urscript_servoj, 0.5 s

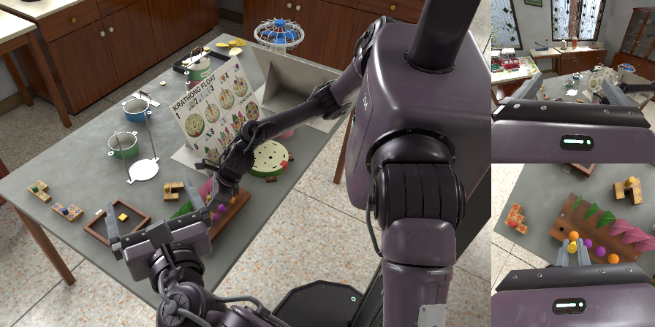R joints 16 28 -44 100 -39 -64 -104, 476 -72 159, 42 9 -90, 20 -98 -1, 12. L joints -11 47 42 124 -62 28 -116, 457 259 590, 57 -82 -7, -82 -57 0, 110. Torso joints 887. Base. Camera 246 594 1041, 13 -69 -71, -98 -19 0
servoj([0.2766, 0.4847, -0.7761, 1.7415, -0.6765, -1.1157, -1.8109]) # right
rq_move(228) # right
servoj([-0.1840, 0.8289, 0.7338, 2.1655, -1.0792, 0.4963, -2.0272]) # left
rq_move(0) # left
set_torso([0.887])
set_base([0.000, 0.000, 0.0000])

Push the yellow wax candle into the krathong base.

servoj([-0.0124, 0.7288, -0.5491, 2.0280, -0.7255, -1.1479, -1.5804]) # right
rq_move(255) # right
servoj([-0.1817, 0.8316, 0.7315, 2.1626, -1.0783, 0.4959, -2.0265]) # left
set_base([0.000, 0.000, 0.0002])
